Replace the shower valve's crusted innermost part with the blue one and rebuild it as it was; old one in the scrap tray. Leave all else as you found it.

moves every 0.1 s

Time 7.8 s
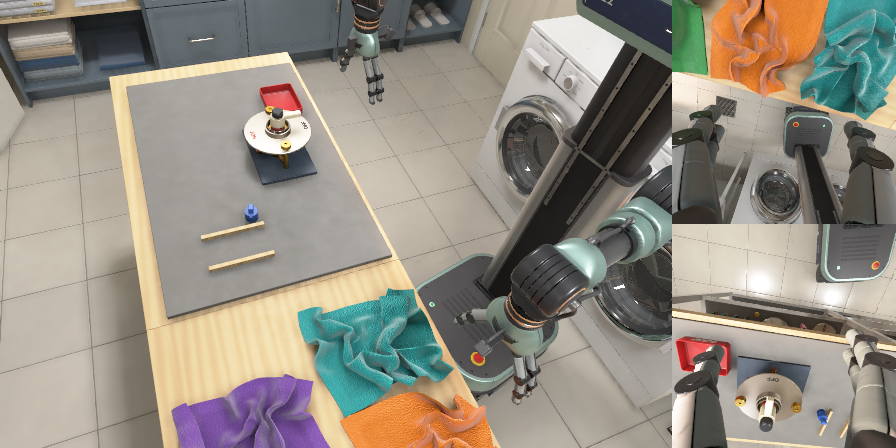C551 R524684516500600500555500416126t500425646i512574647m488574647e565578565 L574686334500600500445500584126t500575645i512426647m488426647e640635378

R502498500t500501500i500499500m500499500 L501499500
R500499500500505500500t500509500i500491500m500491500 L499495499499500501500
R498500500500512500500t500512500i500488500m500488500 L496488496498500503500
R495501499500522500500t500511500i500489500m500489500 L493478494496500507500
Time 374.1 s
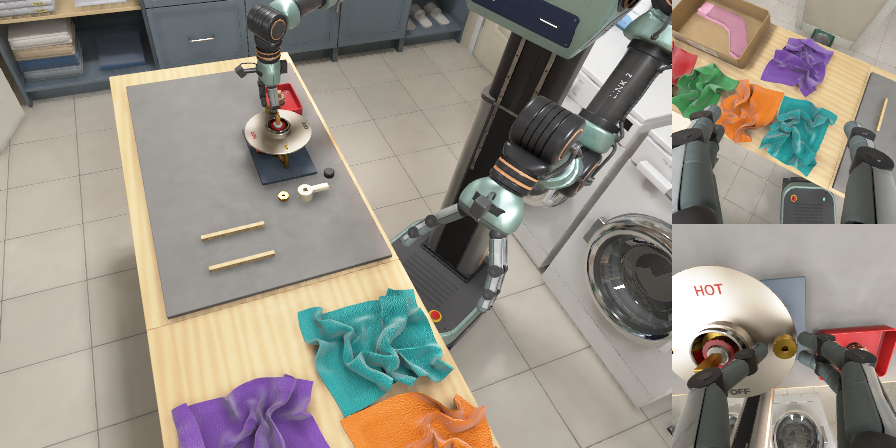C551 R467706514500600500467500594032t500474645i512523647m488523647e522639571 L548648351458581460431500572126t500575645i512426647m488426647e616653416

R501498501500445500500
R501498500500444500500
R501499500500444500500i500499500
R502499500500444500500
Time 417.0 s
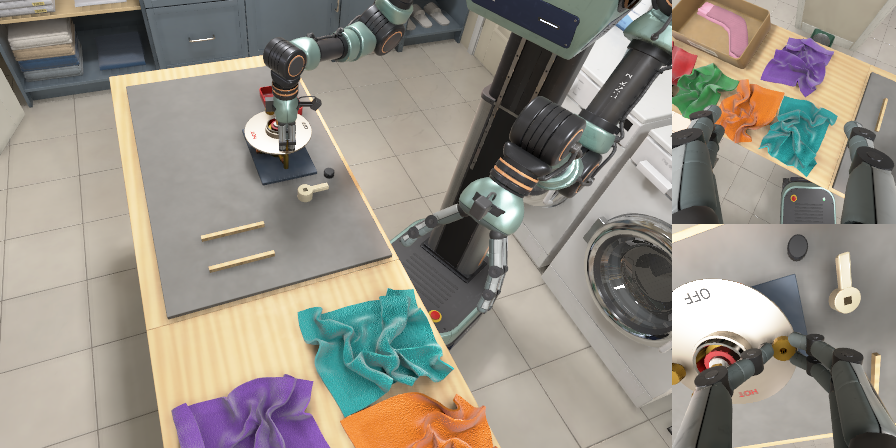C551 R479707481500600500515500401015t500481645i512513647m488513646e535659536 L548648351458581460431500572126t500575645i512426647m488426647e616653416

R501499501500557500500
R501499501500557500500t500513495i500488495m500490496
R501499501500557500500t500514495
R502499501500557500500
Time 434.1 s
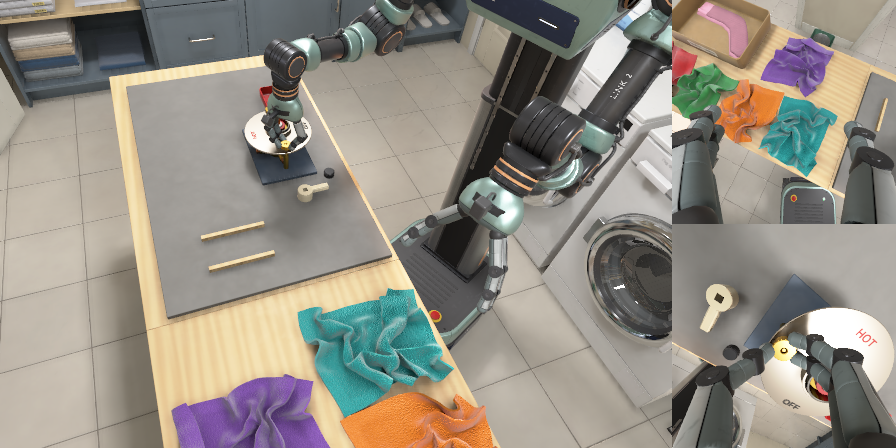C551 R479707481499600501412499548014t500482645i512512646m488513647e536659536 L548648351458582460431500572126t500575645i512426647m488426647e616653416

R502499501500521500500
R502499501500516500500
R502498501500511499500
R501499500500498500500
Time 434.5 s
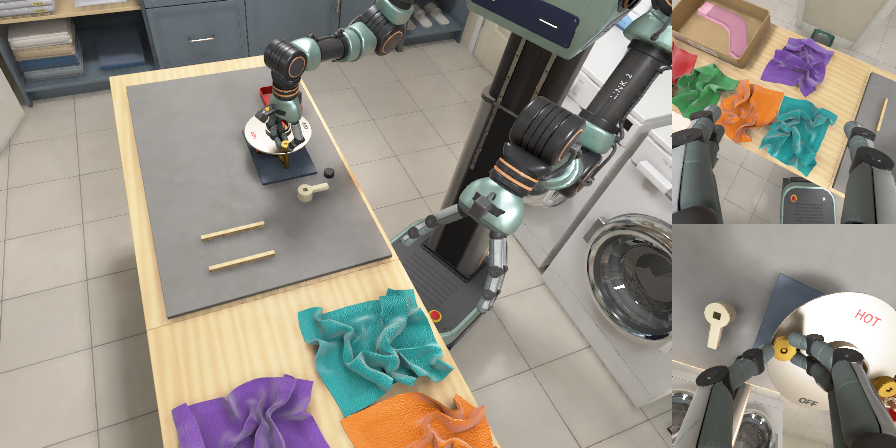C551 R479707481500600500428500570014t500482645i512512646m488513647e536659536 L548648351458582460431500572126t500575645i512426647m488426647e616653416

hold
hold
hold
hold
Rt500515494i500488495m500486494
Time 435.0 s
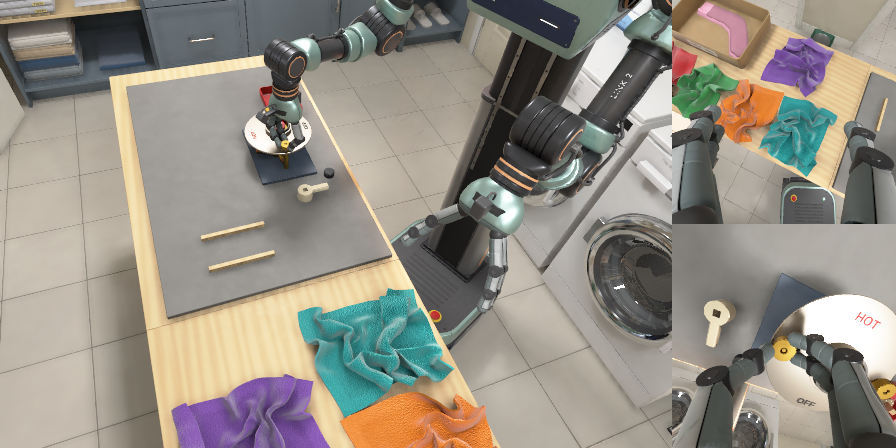C551 R479707481499600500425499566015t500481645i512513646m488514647e536659536 L548648351458581460431500572126t500575645i512426647m488426647e616653416

Rt500505499i500497499m500496499
Rt500499500i500501500m500501500
R502498501t500498500i500502500m500502500
R501497501t500497500i500503500m500503500
R501495501t500496500i500505500m500505500
R501493500t500487500i500516499m500517499
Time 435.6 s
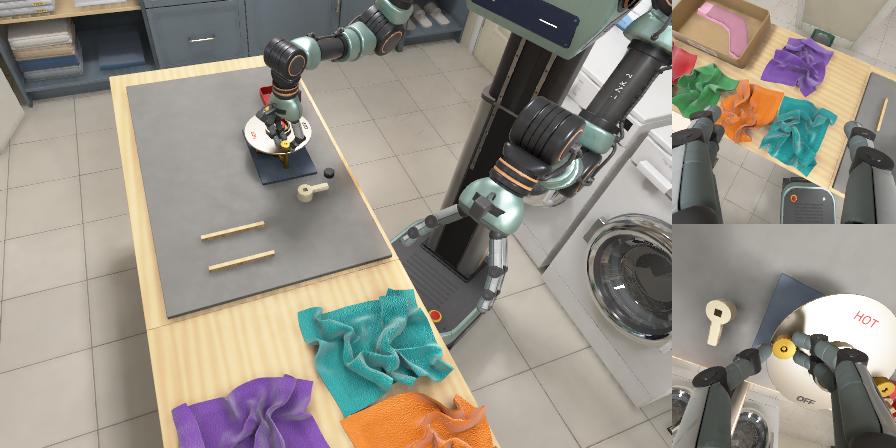C551 R479707481499600500425499566022t500478645i512517647m488517647e536659536 L548648351458582460431500572126t500575645i512426647m488426647e616653416

R501491500t500480500i500526499m500522499
R501485501t500483500i500521500m500519500
R501481501500498500500t500491500i500512500
R501483499500492500500m500505500
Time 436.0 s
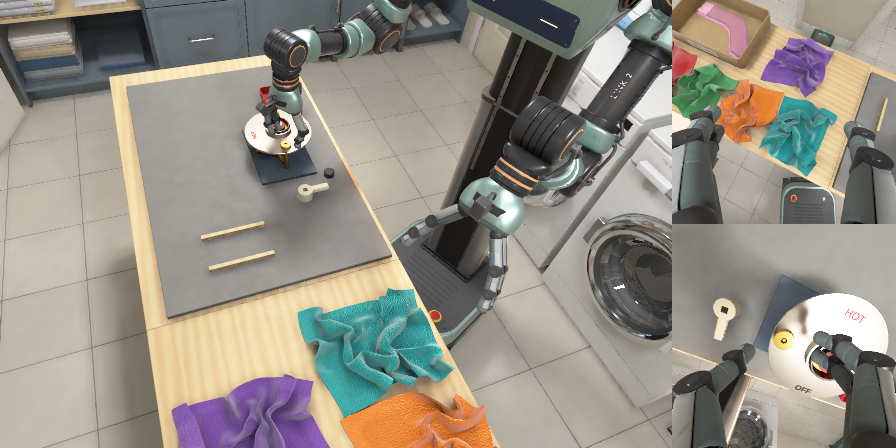C551 R479700481499600500424499564062t500460646i512539646m488538647e534658537 L548648351458581460431500572126t500575645i512426647m488426647e616653416

R503489496500483500500
R506495494500471500500
R507500491500461500500
R508504489501454500500
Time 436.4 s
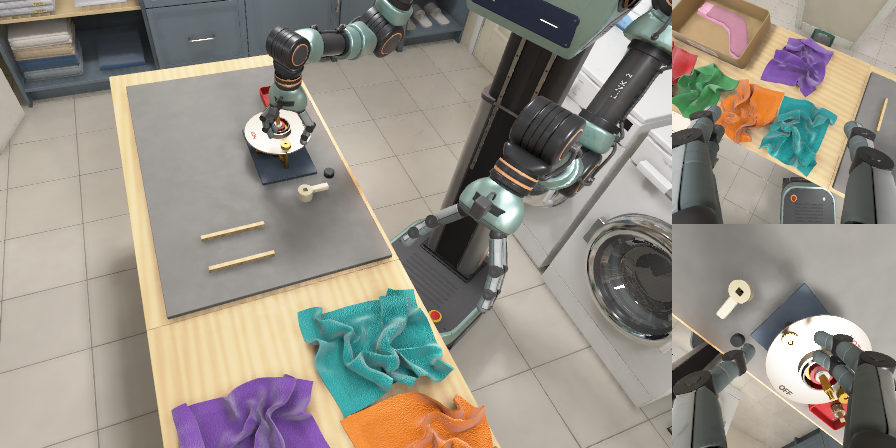C551 R481699478499600500403499526063t500460646i512539646m488540647e535659534 L548648351458581460431500572126t500575645i512426647m488426647e616653416

R509507487501453500500
R511509485500451500500
R511512485500451500500
R512514484500451500500
